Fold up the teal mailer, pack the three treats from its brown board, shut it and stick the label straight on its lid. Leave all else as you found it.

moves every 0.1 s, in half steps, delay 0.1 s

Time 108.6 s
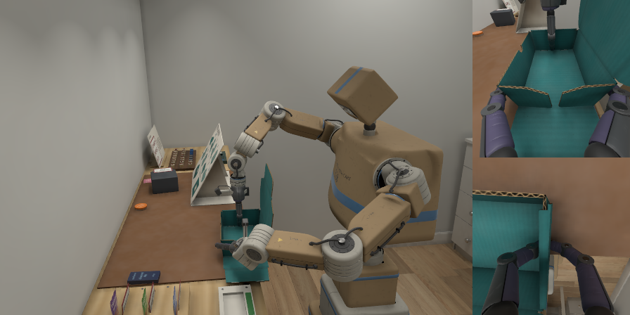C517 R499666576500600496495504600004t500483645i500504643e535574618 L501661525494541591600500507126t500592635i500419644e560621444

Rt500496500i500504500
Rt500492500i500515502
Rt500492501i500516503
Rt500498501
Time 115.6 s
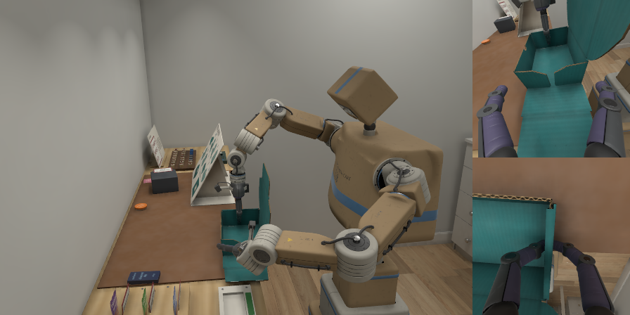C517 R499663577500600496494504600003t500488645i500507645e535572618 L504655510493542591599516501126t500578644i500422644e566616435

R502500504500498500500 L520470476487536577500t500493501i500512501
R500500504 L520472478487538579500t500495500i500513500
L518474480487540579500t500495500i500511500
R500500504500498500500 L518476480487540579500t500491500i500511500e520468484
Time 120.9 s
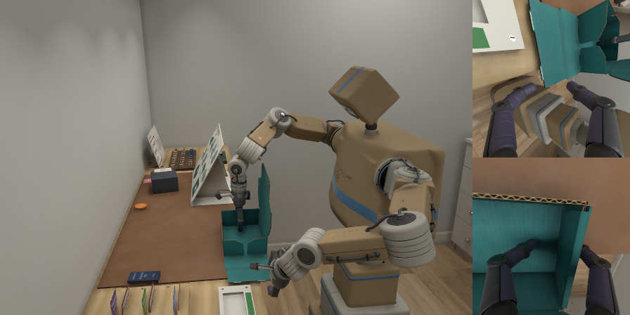C517 R499666570499600508491492599048t500468646i500533647e537578603 L521667491483566573507427568050t500534646i500467647e583598421

Rt500490503 L495494534
L496474526500502498500
L492446517
Rt500490502 L484434517500500496500
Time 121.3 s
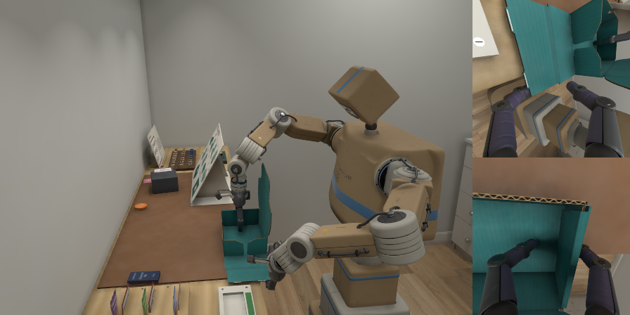C517 R499666570499600507491492599049t500468646i500533647e537578603 L520665497485566574508427567050t500534646i500467647e579597423

L478434520499500492500
Rt500489502 L474436526499500488500
L473438532501500488500i500502499
L470444540501500490500i500503499
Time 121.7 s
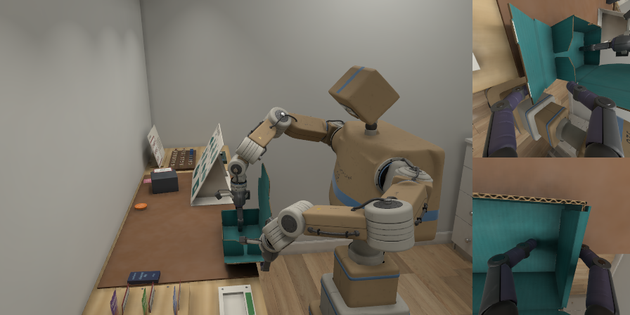C517 R499666571499600508491492599049t500468646i500533647e537578603 L516652501488567573504426568052t500534646i500465647e575591426

L472450546501500490500
Rt500489501 L471456552501500490500i500503500
Rt500488501 L471462556501500490500i500503500
L479470560501500494500
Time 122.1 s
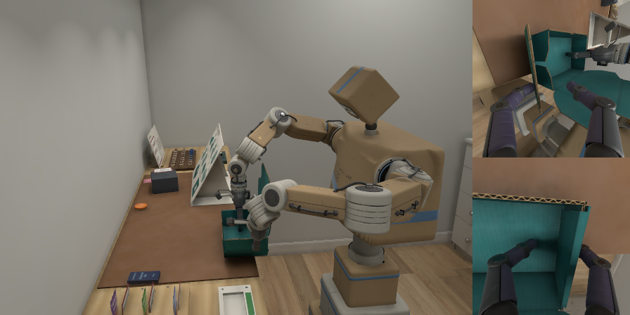C517 R499666571499600508491492599049t500467646i500533647e537578603 L509640512495567574497426567051t500534646i500466646e563585436

Rt500489502 L488478565i500503500
L494486568i500503500
L496494572
L498504572
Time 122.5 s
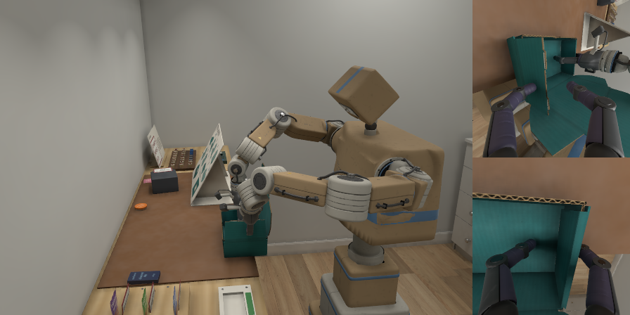C517 R499666571499600508491492599049t500467645i500533647e537578603 L506636524496567574496426567050t500534646i500467647e559584442

Rt500490502 L498512568
L500496524
L505474470
L508460432
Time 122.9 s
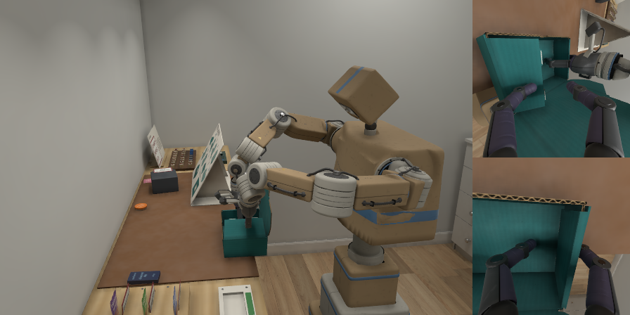C517 R499666571499600508491492599049t500467645i500533647e537578603 L505637535496567574496426567048t500534646i500468646e554585448

L507460420
L506470416
Rt500491503 L504484412i500499500
L500510416498500498500i500498500
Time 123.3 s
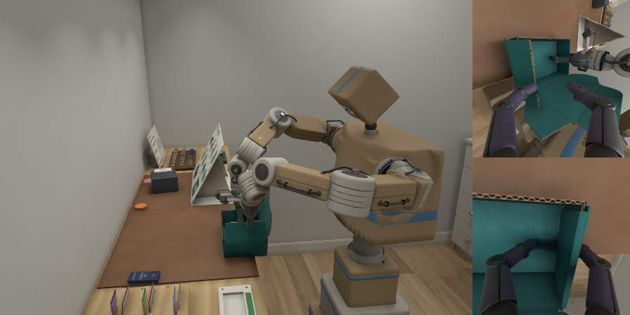C517 R499666571499600508492492599049t500467645i500533647e537578603 L506630518495567574496426567048t500534646i500469646e562581439

L495534417496500498500
L495548421494500499500
Rt500490502 L497552423
L498556430
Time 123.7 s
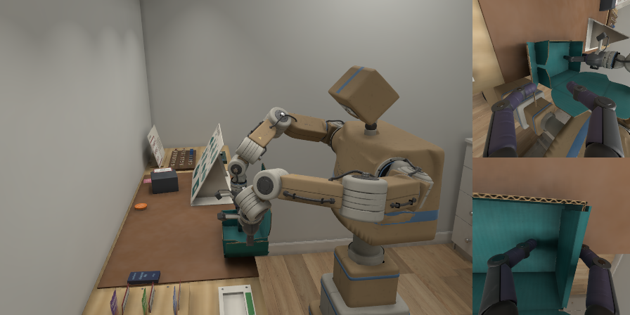C517 R499666570499600508491492599049t500468646i500533647e537578603 L505636500496568573495427568049t500534646i500468646e566582435

L499558440500502500500
L503562448502500500500
L504562454502500500500
L504542472502500500500
